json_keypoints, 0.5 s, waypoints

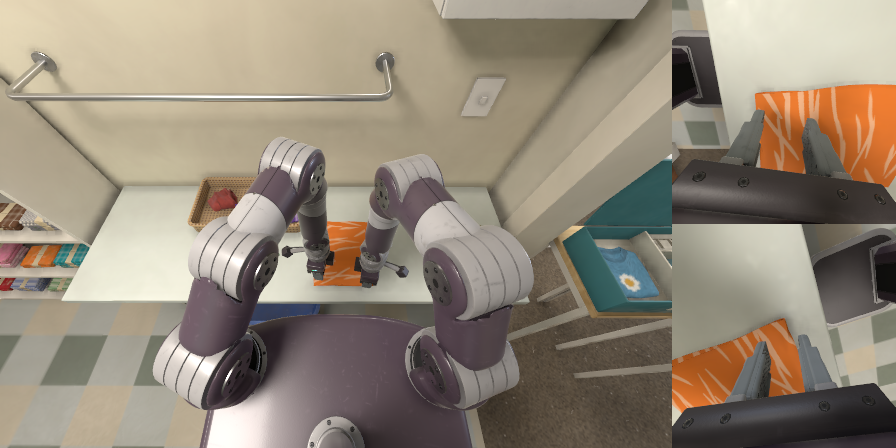R 332 -100 51, 1 0 -100, -98 18 -1, 34. L 361 51 58, 2 -1 -100, 99 -17 2, 46. Base. Head 0 57. Camera 12 0 875, 54 0 -84, 0 -100 0
{"right": {"points": [331.0, -99.7, 171.2, 359.3, -104.6, 51.6, 305.7, -95.0, 50.9]}, "left": {"points": [359.3, 51.7, 177.6, 393.8, 45.2, 58.2, 328.7, 56.1, 57.1]}, "base": [0.0, 0.0, 0.000], "head": [0.002, 1.001]}

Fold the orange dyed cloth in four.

{"right": {"points": [331.4, -99.7, 171.5, 359.1, -106.5, 51.8, 306.3, -93.4, 51.2]}, "left": {"points": [368.8, 48.8, 179.2, 403.3, 40.4, 60.0, 339.0, 55.2, 58.6]}, "base": [0.1, 0.0, 0.000]}
